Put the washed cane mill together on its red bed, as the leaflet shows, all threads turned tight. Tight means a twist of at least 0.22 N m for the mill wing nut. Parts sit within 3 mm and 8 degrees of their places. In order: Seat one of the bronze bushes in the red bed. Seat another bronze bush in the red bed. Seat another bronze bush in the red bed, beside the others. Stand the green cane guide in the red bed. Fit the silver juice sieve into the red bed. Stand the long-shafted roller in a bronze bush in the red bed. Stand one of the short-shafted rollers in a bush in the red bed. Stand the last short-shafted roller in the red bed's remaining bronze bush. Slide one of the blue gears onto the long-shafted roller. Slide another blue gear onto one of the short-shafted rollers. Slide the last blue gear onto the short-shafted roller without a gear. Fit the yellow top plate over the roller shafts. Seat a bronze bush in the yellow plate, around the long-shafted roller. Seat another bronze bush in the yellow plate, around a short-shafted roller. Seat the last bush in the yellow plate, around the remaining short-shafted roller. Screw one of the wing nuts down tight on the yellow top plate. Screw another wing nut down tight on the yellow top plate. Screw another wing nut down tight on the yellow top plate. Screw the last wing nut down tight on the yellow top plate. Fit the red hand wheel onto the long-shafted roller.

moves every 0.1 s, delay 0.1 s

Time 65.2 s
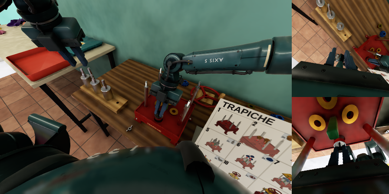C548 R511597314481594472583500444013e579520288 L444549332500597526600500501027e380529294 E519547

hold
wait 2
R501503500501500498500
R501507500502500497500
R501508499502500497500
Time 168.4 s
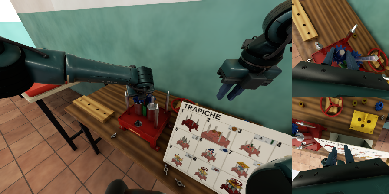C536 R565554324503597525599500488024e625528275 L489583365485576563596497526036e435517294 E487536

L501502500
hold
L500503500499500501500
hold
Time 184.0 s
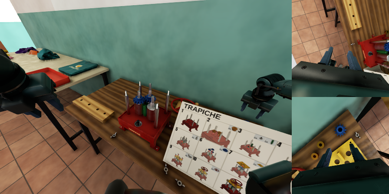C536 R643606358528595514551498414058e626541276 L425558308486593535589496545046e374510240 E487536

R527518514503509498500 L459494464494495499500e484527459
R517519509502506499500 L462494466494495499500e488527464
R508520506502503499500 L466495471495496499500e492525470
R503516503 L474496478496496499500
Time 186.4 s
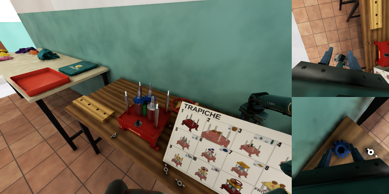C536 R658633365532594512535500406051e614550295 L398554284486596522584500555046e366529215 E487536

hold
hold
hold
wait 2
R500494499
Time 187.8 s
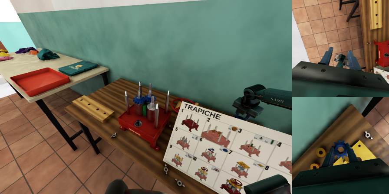C536 R639620363530594515546500411036e621542285 L398554284486596522584500555046e366529215 E487536

R452476497499492501500
R452476497499492501500
R452475497499492502500
R453475497499492501500
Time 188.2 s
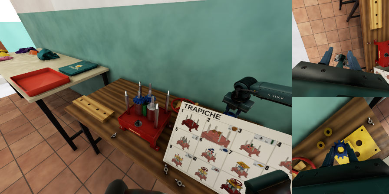C536 R619609362527595518556500417036e623541281 L398554284486596522584500555046e366529215 E487536

R452475497500492501500e496492506
R452475497500492501500e495491509
R453475497499492501500e494490510
R453476497499492501500e492489513
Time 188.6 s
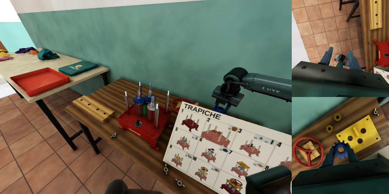C536 R598598360524595521566500425036e622538283 L398554284486596522584500555046e366529215 E487536

R453475497500492501500 L500500500
R452475497500492500500
R453475497500492500500
R453475498500491500500
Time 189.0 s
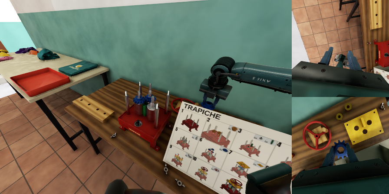C536 R578587358521595523574500433036e618533289 L398554284486596522584500555046e366529215 E487536

R453475497500492501500
R453475497500492501500e479480519
R453474497500492500500
R453474497501492500500
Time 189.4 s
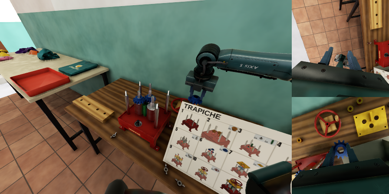C536 R557576357517595526582501443036e610526297 L398554284486596522584500555046e366529215 E487536

R453475497501492500500
R453475497501492500500
R453474497500492500500
R453474497500492500500e466480514
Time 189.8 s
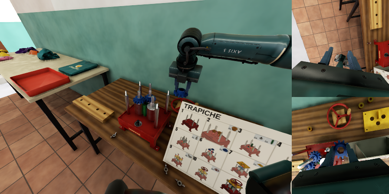C536 R537565355514595529588501453036e598518306 L398553284486596522584500555046e366529215 E487536

R453476497501492500500e465480512
R454479497502492500500e465483510
R457485498501492500500
R463503498501493500500
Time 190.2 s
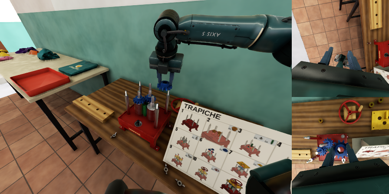C536 R517555354512594531593501464036e583510311 L398553284486596522584500555046e366529215 E487536

R472521498501495500500
R484528499501497500500
R494525500
R499518500
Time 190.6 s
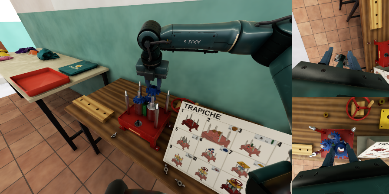C536 R506563353510594533595501470036e574511315 L398553284486596522584500555046e366529215 E487536

R500511500
R500504500
hold
R501501500
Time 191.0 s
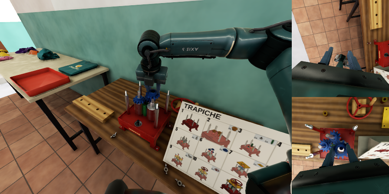C536 R506567353510594533595501470036e574513316 L398553284486596522584500555046e366529215 E487536

hold
R500500500
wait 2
R500500500500503499500
R501502500500506499500
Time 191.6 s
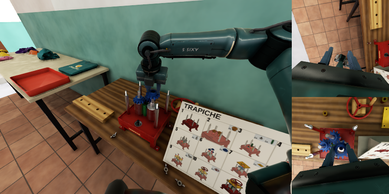C536 R506567353510594533595501470036e574514316 L398553284486596522584500555046e366529215 E487536

R500507500500505499500
R500513500
R500518500500501500500
R501520500
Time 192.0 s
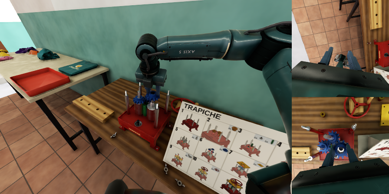C536 R506570353513594532593500464036e573514317 L398553284486596522584500555046e366529215 E487536

R500517501
R500512500
R500508500
R500506500
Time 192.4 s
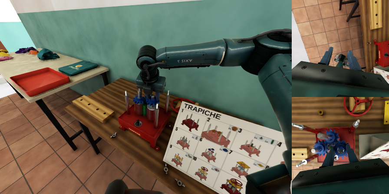C536 R506577353513594532593500464036e573518318 L398553284486596522584500555046e366529215 E487536

R500504500
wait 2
R500501500
R500498500
R500497500e499495499
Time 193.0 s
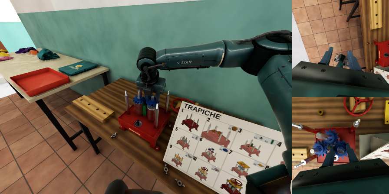C536 R506578353513594533593500464036e573518318 L398553284486596522584500555046e366529215 E487536

R500497500
R500498499
hold
hold
R500499500
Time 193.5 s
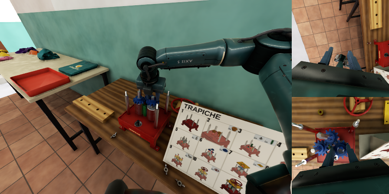C536 R506577353513594532593500464036e573517318 L398554284486596522584500555046e366530215 E487536

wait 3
R500502501
R500504502500499500500
R500505501
R500505500
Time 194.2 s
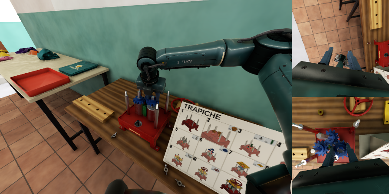C536 R506578353513594532593500464036e573517318 L398554284486596522584500555046e366530215 E487536

R500505500
hold
L500501501499500500500
hold
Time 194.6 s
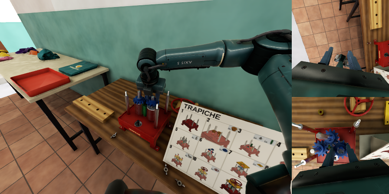C536 R506578354513594533593500464036e572518318 L398554284486596522584500555046e366530215 E487536

R500504501
R500503501499497499500 L500500500
R500502502499496498500
R499501501500499499500
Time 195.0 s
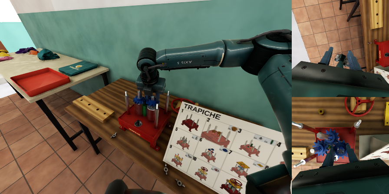C536 R506578354513594532594499467036e572518318 L398554284486597521584500555046e366529215 E487536

R499501500501504501500
R499501499501506503500
R499501499501505503500
R500501499500502501500
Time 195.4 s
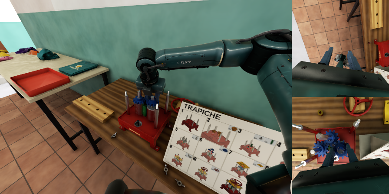C536 R506578354513594533592500462036e572518318 L398554284486597521584500555046e366529215 E487536

R500501499499498500500
R501501499499495499500
R501501500499493498500
hold
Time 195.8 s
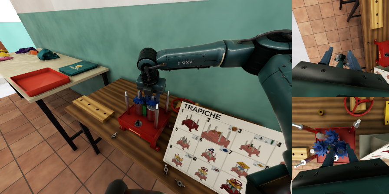C536 R507578353512594533594500466036e573518318 L398554284486597521584500555046e366529215 E487536

R502501501499500499500
R501501502500504501500
R500501502501506502500
R500501501501506501500
